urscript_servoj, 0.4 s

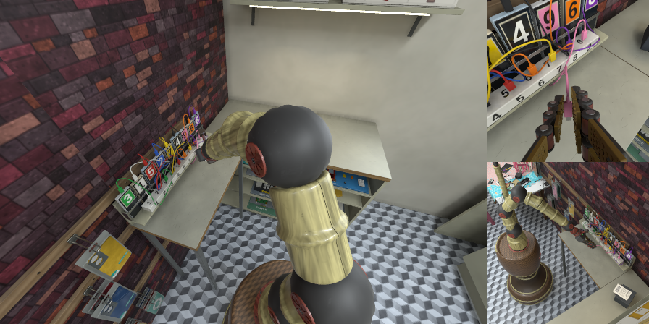R joints 5 -4 34 104 -57 1 -125, 688 -63 147, 71 -8 -70, -8 -100 3, 11. Torso joints 113. Base. Camera 43 146 766, 58 -39 -72, -56 -83 0
servoj([0.0898, -0.0636, 0.5865, 1.8125, -0.9941, 0.0206, -2.1754])
rq_move(233)
set_torso([0.113])
set_base([0.000, 0.000, 0.0000])

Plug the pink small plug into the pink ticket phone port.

servoj([0.1934, -0.2587, 0.9884, 1.5523, -0.9896, -0.3160, -2.2773])
rq_move(255)
set_base([0.000, 0.000, 0.0003])
